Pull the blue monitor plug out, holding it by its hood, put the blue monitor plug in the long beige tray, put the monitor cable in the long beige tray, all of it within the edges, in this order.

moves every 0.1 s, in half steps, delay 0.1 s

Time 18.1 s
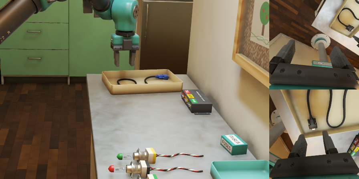C518 R494607652500600500597500525044 L461574702500600500549500413094

R500486500
hold
hold
hold
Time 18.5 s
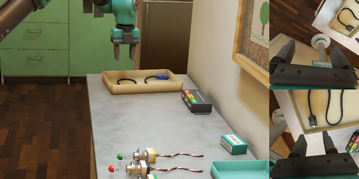C518 R494604652500600500597500525044 L461574702500600500549500413094

hold
hold
hold
hold
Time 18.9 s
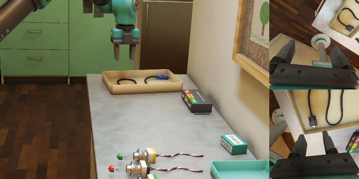C518 R494604652500600500597500525044 L461574702500600500549500413094

hold
hold
hold
hold
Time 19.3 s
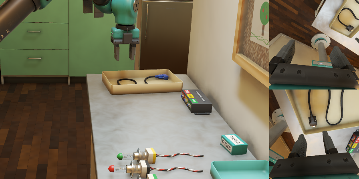C518 R494604652500600500597500525044 L461574702500600500549500413094

done
